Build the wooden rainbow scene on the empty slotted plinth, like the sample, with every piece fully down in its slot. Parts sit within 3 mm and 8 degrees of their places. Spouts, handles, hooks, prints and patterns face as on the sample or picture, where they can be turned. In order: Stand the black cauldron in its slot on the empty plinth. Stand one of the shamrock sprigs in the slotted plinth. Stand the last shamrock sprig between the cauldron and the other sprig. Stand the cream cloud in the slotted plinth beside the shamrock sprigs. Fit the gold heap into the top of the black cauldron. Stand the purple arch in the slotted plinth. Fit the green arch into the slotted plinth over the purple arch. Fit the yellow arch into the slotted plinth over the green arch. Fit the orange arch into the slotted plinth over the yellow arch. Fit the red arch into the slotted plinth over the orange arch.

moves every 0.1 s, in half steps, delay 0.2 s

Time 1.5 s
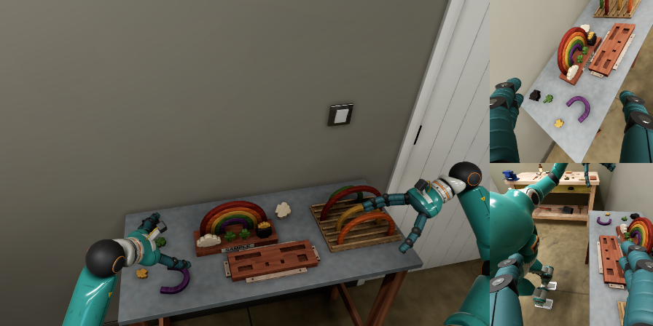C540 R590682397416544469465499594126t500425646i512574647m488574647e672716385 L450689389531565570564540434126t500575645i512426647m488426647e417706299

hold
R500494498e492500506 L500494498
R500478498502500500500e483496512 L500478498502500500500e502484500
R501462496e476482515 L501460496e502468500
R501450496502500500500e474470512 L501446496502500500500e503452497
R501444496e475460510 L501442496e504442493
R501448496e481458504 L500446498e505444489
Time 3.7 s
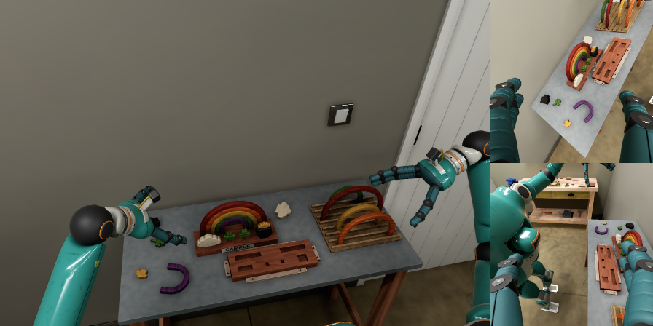C540 R590659398416544470465498594126t500425646i512574647m488574647e660698386 L451666390531565570564540434126t500575645i512426647m488426647e420677295

L500502510 B546487498
B554485498
B558484498
B559484498
B557484498
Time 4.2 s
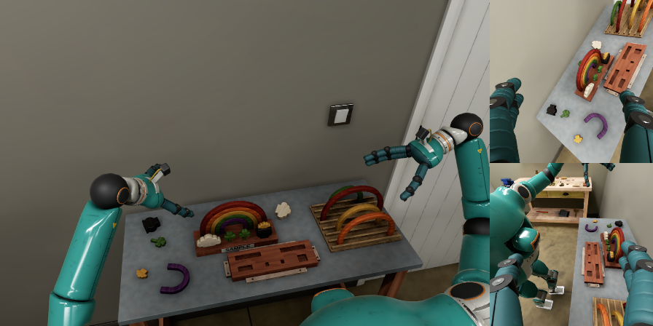C540 R592659425416544470466499594126t500425646i512574647m488574647e662698411 L452666418532565569563540434126t500575645i512426647m488426647e421677322

B551486498
B543488498
B532491498
B519494499
B507498500
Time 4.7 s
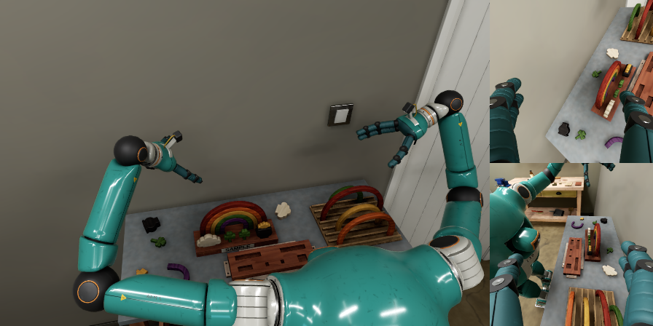C540 R594659453415544471467499594126t500425646i512574647m488574647e664698437 L454666447532565569563540433126t500575645i512426647m488426647e422677350

hold
hold
hold
hold
hold
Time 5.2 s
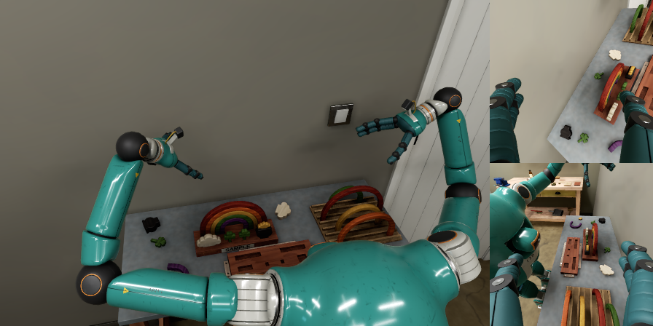C540 R594659453415544471467499594126t500425646i512574647m488574647e664698439 L454666447532565569563540433126t500575645i512426647m488426647e422676352

hold
hold
hold
R500500500
E503502
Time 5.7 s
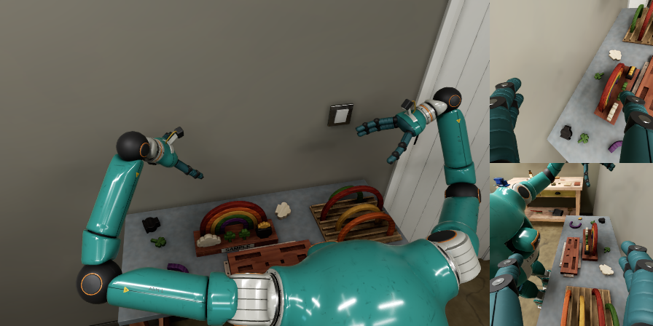C540 R594659453415544471467499594126t500425646i512574647m488574647e664698439 L455666447532565569563540433126t500575645i512426647m488426647e422677352

R500500500 E520512
E544526
E563537
E562537
E542525
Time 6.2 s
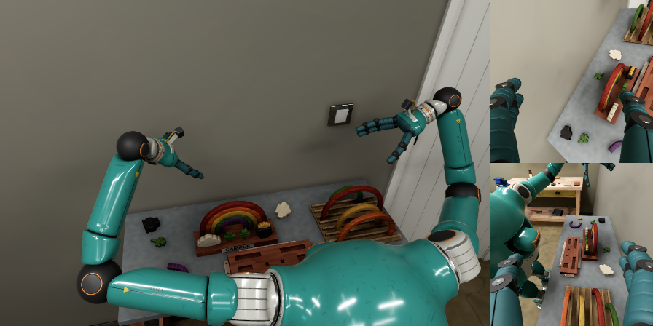C540 R594659453415544471467499594126t500425646i512574647m488574647e664698439 L455666447532565569563540433126t500575645i512426647m488426647e422677352

hold
hold
hold
hold
hold
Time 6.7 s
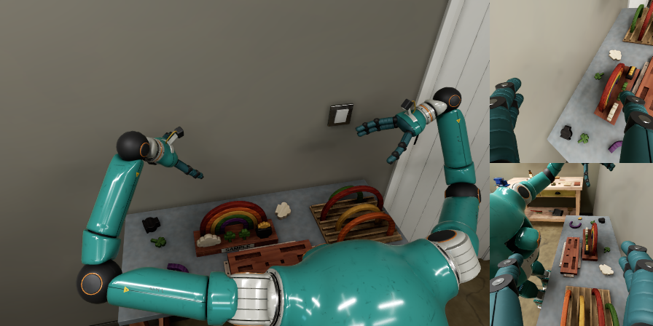C540 R594659453415544471467499594126t500425646i512574647m488574647e664698439 L455666447532565569563540433126t500575645i512426647m488426647e422677352

hold
R485514498497506498500t500505500i500495500m500495500 L491518504497494498500t500495500i500505500m500505500
R466530495491516495500t500512500i500488500m500488500 L479540509491486495500t500488500i500512500m500512500
R447550493484526491500t500511500i500489500m500489500 L469564514484476491500t500488500i500512500m500512500
R432564491479536488500t500510499i500490499m500490499 L461580517481466489500t500490500i500511500m500511500
R423572490475544491500t500507499i500489499m500489499 L454592520477458487500t500493500i500511500m500511500
R417576488474548492500t500506500i500489500m500489500 L451596521477454487500t500495500i500511500m500511500
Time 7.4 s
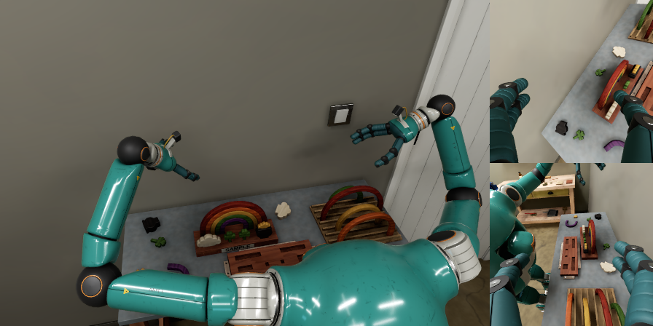C540 R585667453414547479481509598108t500436646i512562647m488562647e666703436 L449676450526569567573531439108t500563646i512438647m488438647e422679350

R416578489472550493500t500506500i500488500m500488500 L449598521480450486500t500495500i500511500m500511500
R416580489470552497500t500506500i500487500m500487500 L449600521480448486500t500494500i500510500m500510500
R415578491470554499500t500508500i500488500m500488500e486518504 L450598522482446487500t500492500i500504500m500504500
R414578490472554500500t500508500i500488500m500488500e462524518 L449598524484444488500t500492500i500503500m500503500
R415576488469546501500t500509500i500488500m500488500e439532527 L449598524485444489500t500499500i500501500m500501500
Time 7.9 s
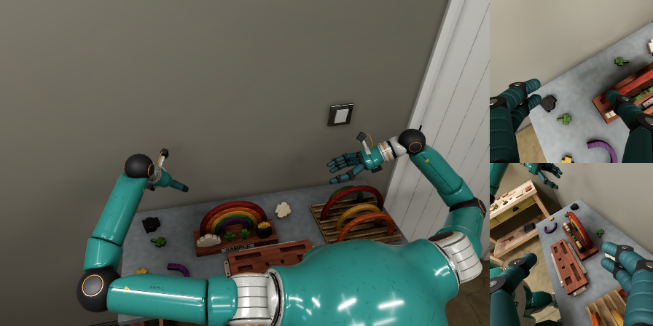C540 R564686450413550503522532592084t500445646i512546647m488546647e668708433 L436701454509579560595512470086t500555646i512452647m488452647e422681350

R415576488467540502500t500509500i500494500m500494500e421542529 L450600522489444491500t500495500i500509499m500509499
R423572490475540504500t500509500i500495500m500495500e416554519 L450598522491446495500t500499500i500501500m500501500
R435560493487540506500t500511500i500496500m500496500e419560505 L450596522493446496500t500498500i500501500m500501500
R456542493495532509500t500504500i500499500m500499500 L454592520496452495500t500497499i500497500m500497500
R473524494498520508500t500508499i500492499m500492499 L460584518498458496500
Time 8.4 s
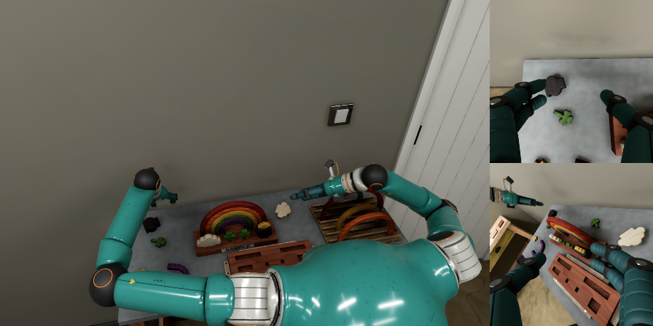C540 R540709447419553527557556561055t500460646i512532647m488532647e647722439 L421731461485587547597502526072t500548646i512458647m488458647e424694361

R489510499500510504500t500503500i500499500m500499500 L469564514498468499500
Rt500505500 L481542510499480502500
R500500500t500509498i500495499m500495499 L491518504
R500500500t500502500i500501500m500501500 L497506501500498500500
hold
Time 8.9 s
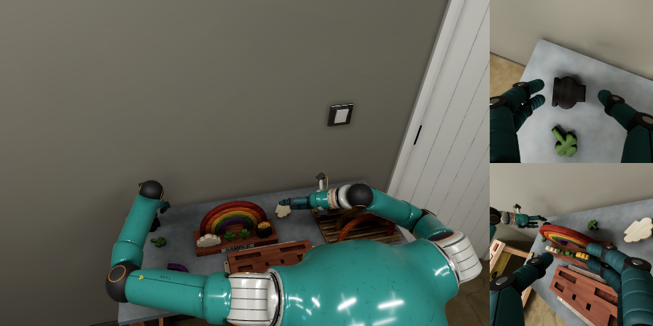C540 R535714447421550536561559552043t500468645i512529646m488529646e642727437 L412749465474588539585502553071t500545645i512456647m488456647e427702367

hold
L500500500
L501508498500504500500
L499520497500506500500
L498528499500506500500
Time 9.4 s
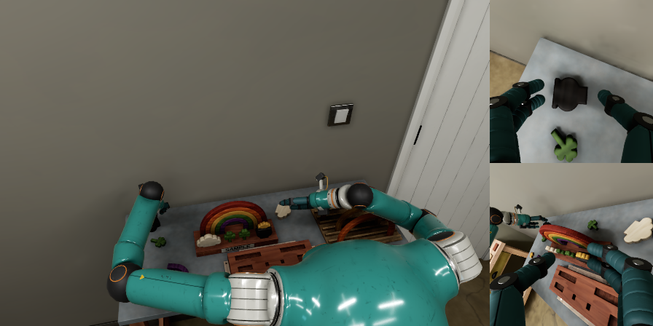C540 R535714447421550536561559552042t500470645i512529646m488529646e642727437 L412750465474588539585502553071t500545645i512456646m488456646e427703367

L500530500t500495500i500504500m500504500
L500528500i500505500m500505500
L500524500t500495500i500505500m500505500
L500514500t500495500i500505500m500505500
Lt500495500i500505500m500505500
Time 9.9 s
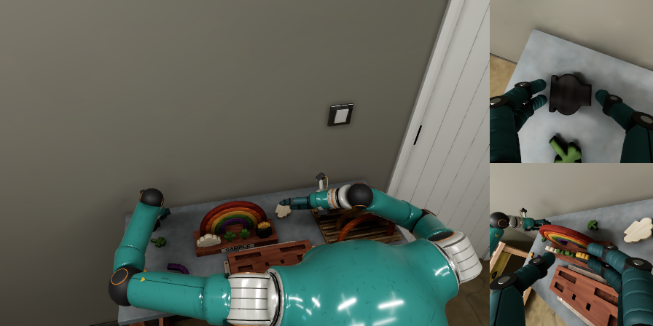C540 R535714447421550536561559552042t500470645i512529646m488529646e642727437 L412757464475588540586502550063t500540645i512460646m488460647e428706366

Lt500495500i500505500m500505500
Lt500495500i500505500m500505500
Lt500499500i500505500m500505500
Lt500498500i500502500m500501500
Lt500493499i500504499m500504499
Lt500488498i500507499m500506499
Lt500488498i500508499m500508499
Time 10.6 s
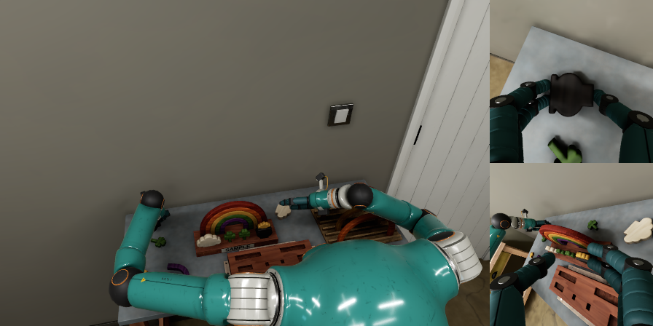C540 R535714447421550536561559552042t500470645i512529646m488529646e642727437 L412758464475588540586502550052t500535645i512465647m488466646e428706366

Lt500488498i500509499m500509499
L500496500
R501500498497498498500 L500480500
R502500497496496495500 L503460499502496497500
R503502495501498498500 L513442498504484484500
R501504494503504502500 L524430495506472469500
R500502496502504504500 L536416493507460460500
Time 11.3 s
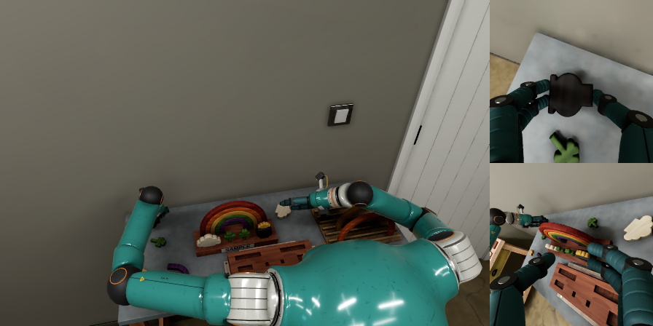C540 R535714446421551535562559553042t500470645i512529646m488529646e642726438 L413750464478589540583496555051t500534645i512466647m488466647e427703366

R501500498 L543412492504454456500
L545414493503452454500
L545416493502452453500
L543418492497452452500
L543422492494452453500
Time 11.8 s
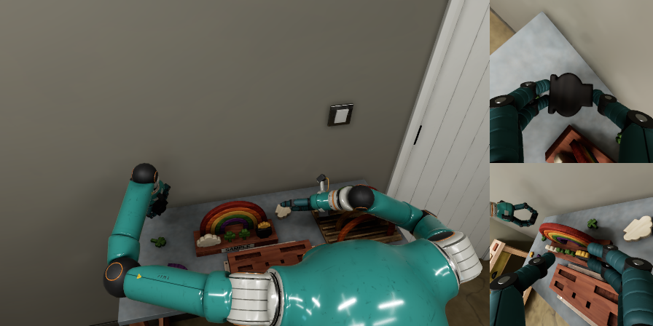C540 R535714446421550537561559552042t500470645i512529646m488529646e642727437 L425727462498592539545466582051t500534645i512465647m488466647e426696368

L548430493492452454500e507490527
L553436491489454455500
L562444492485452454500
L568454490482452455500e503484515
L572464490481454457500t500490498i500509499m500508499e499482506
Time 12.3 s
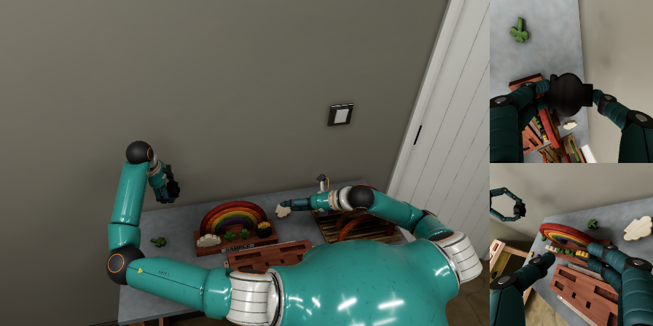C540 R535714446421550537561559552042t500470645i512529646m488529646e642727437 L440708460522591536488466593042t500529645i512469646m488470646e428693375

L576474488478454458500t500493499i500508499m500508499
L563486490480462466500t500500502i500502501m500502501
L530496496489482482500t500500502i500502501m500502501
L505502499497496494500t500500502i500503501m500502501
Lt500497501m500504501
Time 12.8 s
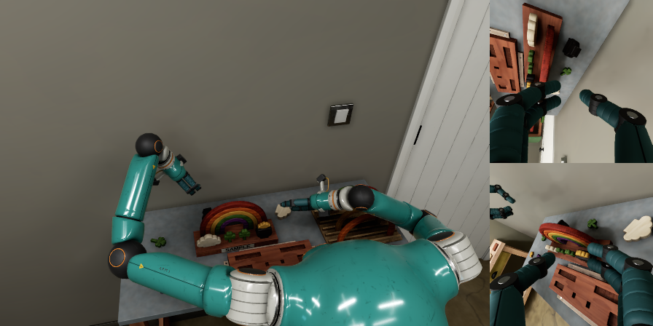C540 R536714446421550537561559552042t500470645i512529646m488529646e642727437 L456702458538587532449491586026t500521645i512477646m488478646e428691376

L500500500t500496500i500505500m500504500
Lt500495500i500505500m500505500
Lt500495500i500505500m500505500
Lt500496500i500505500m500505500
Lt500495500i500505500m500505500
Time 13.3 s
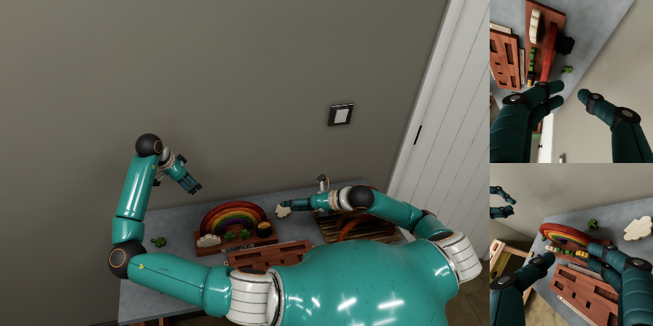C540 R535714446421550537561559552042t500470645i512529646m488529646e642727437 L457702458539587532449491586014t500515645i512484646m488484647e428691376

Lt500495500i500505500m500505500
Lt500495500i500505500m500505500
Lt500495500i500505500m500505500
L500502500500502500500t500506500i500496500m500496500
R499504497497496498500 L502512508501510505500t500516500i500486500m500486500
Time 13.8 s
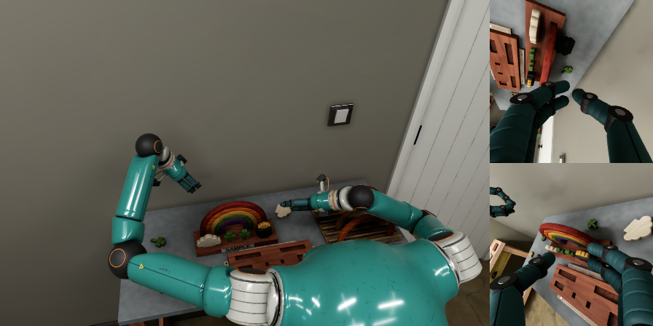C540 R535714446421550537561559552042t500470645i512529646m488529646e642727437 L456702458539587532449491586000t500508645i512491647m488491647e428691376

R501508494492492493500 L504522516504522514500t500524500i500478500m500478500
R502512492490490490500 L508534526506536522500t500526500i500474500m500474500
R503514490486486488500 L510544531507546527500t500521500i500478500m500478500
R502516488485486487500 L511548534508554530500
R501514489485486487500 L512548532506558531500
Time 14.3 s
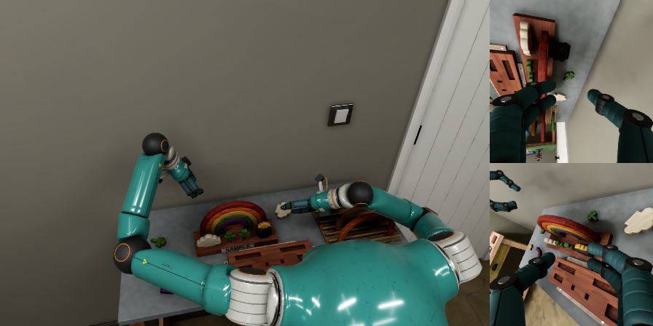C540 R536717444422557526561559553042t500470645i512529646m488529646e643724439 L458709463533591526475482595056t500537646i512465647m488465647e431693382

R500512491487488490500 L513550530504560530500
R501508494492492493500 L515550527502562529500
L516550521501562526500e519492531
R501502498 L516550516500562525500e516492525
L517552510498564524500
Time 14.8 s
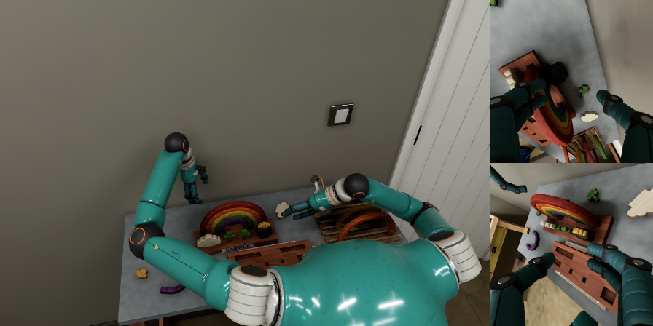C540 R536720442426565514562559552042t500470645i512529646m488529646e642722440 L461723470519597513536481591068t500543646i512458647m488458647e437693393

L520556505494564522500
L521554500494564519500
L522556494492564518500
L523554492491560516500
L523550492490552513500
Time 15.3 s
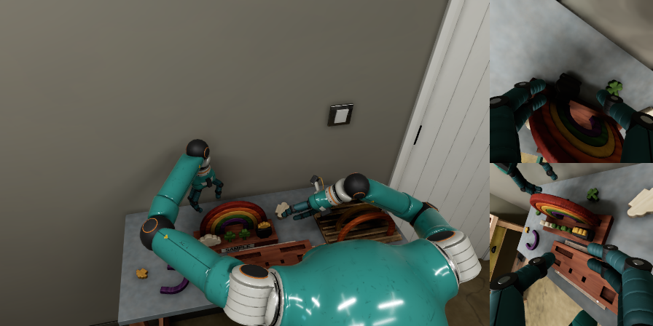C540 R536720441426565514562559552042t500470645i512529646m488529646e642722440 L466738470503600501584497554068t500543646i512458647m488458647e442695400

L517538494491540508500
L512526495493528505500
L505514496496514502500
L501506498
hold
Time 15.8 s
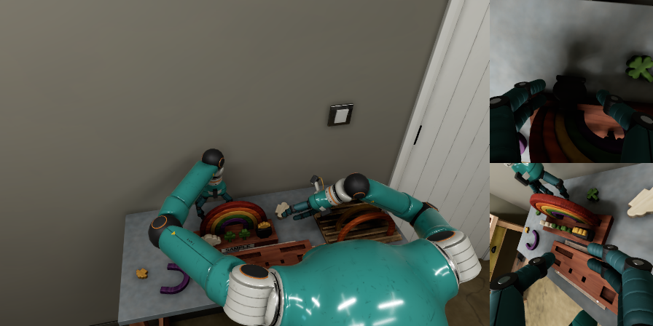C540 R536720441426565514562559552042t500470645i512529646m488529646e642722440 L470748469495600494597506523068t500543646i512458647m488458647e446697403

hold
L500500500
L499508497498500499500
L499518495498502499500
L499524493498502499500
L500526491t500496500i500504500m500504500
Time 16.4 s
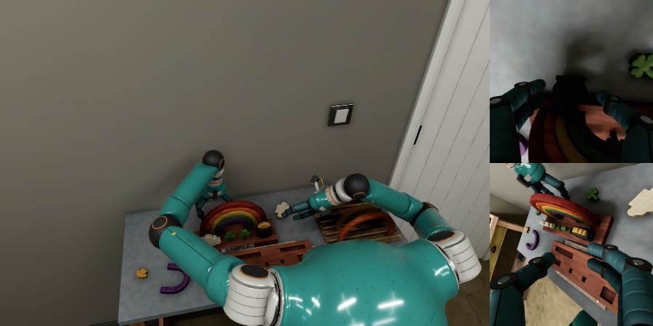C540 R536720441426565514562559552042t500470645i512529646m488529646e642722440 L470750468495600493597506522068t500543646i512458647m488458647e446698402

L502524492t500495500i500505500m500505500
L502520492t500495500i500505500
Lt500495500i500505500m500505500
L499504497t500495500i500505500m500505500
Lt500495500i500505500m500505500
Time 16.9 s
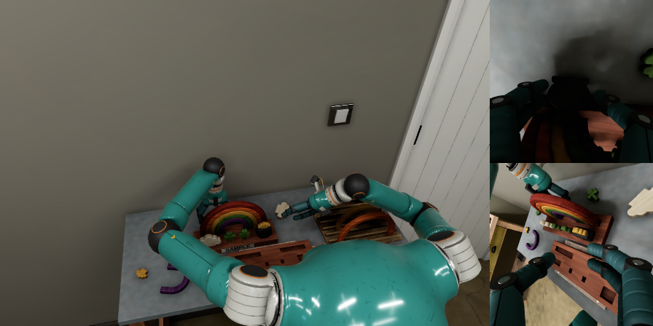C540 R536720441426565514562559552042t500470645i512529646m488529646e642722440 L470755466495600493597506522058t500538646i512463647m488463647e445701401

Lt500495500i500505500m500505500
Lt500499500i500501500m500501500
Lt500495499i500503499m500503499
Lt500491498i500506499m500507499
Lt500488497i500509498m500509498
hold
Lt500488497i500509498m500509498
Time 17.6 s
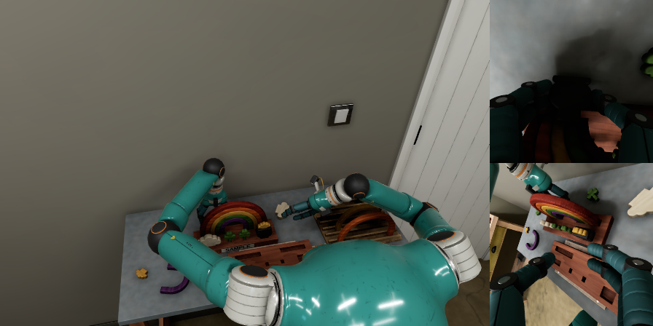C540 R536720441426565514562559552042t500470645i512529646m488529646e642722440 L470755466495600493597506522050t500534646i512467647m488467647e445701401

L499498502t500488498
L500480504i500509499
L499458506502502497500
L498434508509510489500
L498416508517518482500
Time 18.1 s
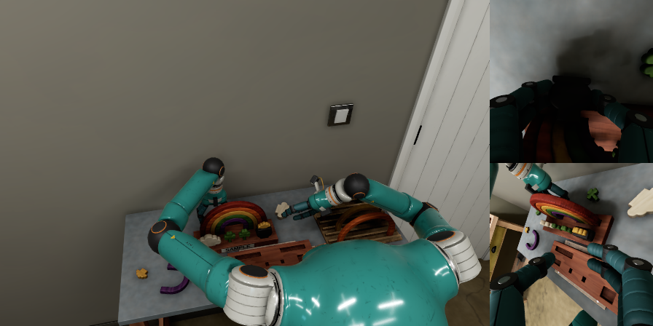C540 R536720441426565514562559552042t500470645i512529646m488529646e642722440 L470752467496600493597506522049t500533645i512467646m488467646e445699401

L497402505523522476500
L499396502527526472500
L499394497529528473500
L502398492531528474500
L511402485534526476500
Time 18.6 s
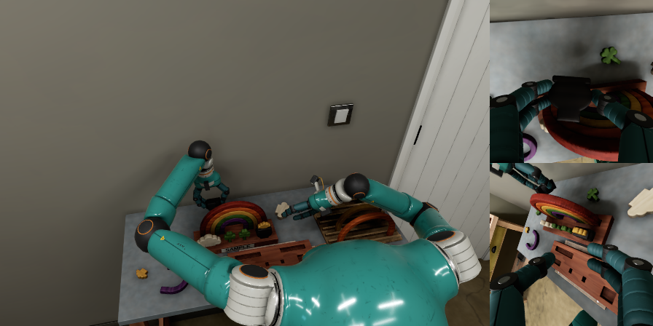C540 R536720441426565514562559552042t500470645i512529646m488529646e642722440 L470727468516598512599483501049t500533645i512467647m488467646e436690393

L522410478535524479500
L539422467535524479500
L556440458537524480500
L571466455539524481500e481534445
L579490458540522482500e488552447
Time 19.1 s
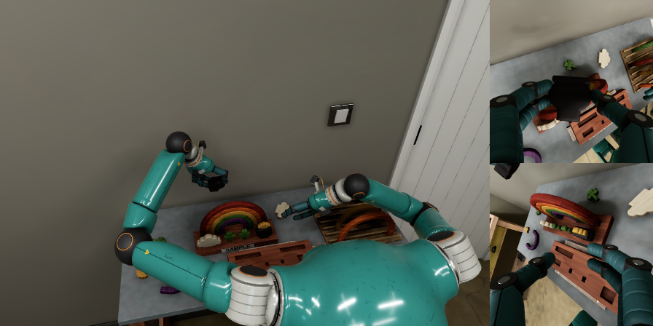C540 R536720441426565514562559552042t500470645i512529646m488529646e642722440 L476704464539586533591469473049t500533645i512467647m488467646e430688382

L583514460540520482500e492564445
L582530461542518483500
L576548463544518484500
L574556464546516485500
L570568466546514485500
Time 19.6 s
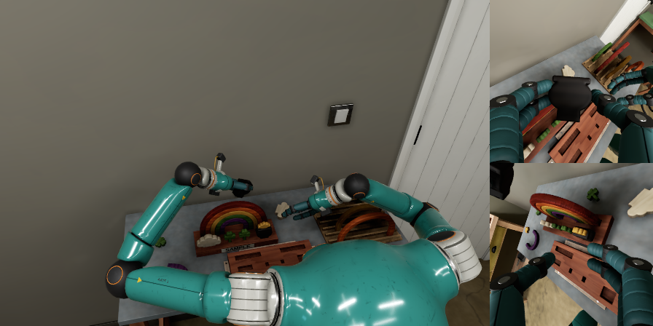C540 R536720441426565514562559552042t500470645i512529646m488529646e642722440 L500704452562557554576473441049t500533645i512467647m488467646e427707363

L567574467545512486500
L561576470544510488500
L556570474539508488500
L544556479530502492500
L529538486518498496500
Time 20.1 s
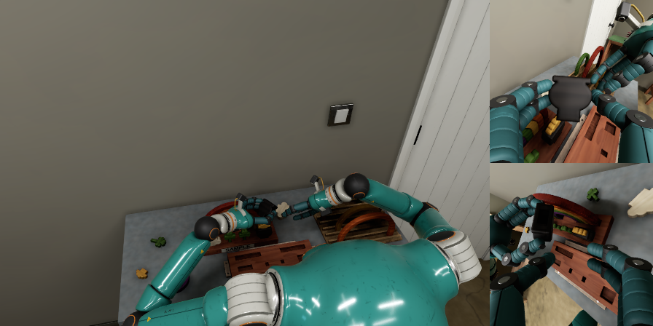C540 R536720441426565514562559552042t500470645i512529646m488529646e642722440 L518722443574524563566493425049t500533645i512467647m488467646e440735344

L516520493507500499500
hold
L500502500500500500500
hold
L500500500
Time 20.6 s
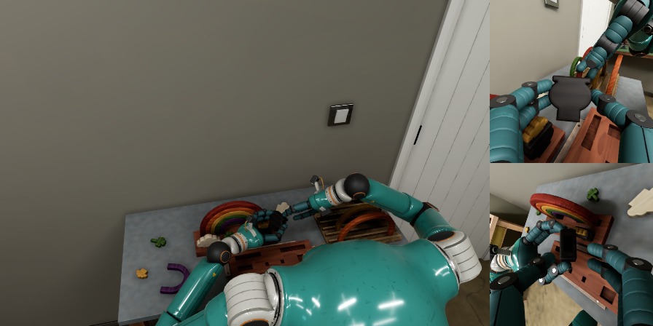C540 R536720441426565514562559552042t500470645i512529646m488529646e642722440 L524729441574514565566500425049t500533645i512467647m488467646e445741340

R498500499
R488506498501502503500
R477514496502504504500
R470522499501504503500
R469524503t500504500i500496500m500496500
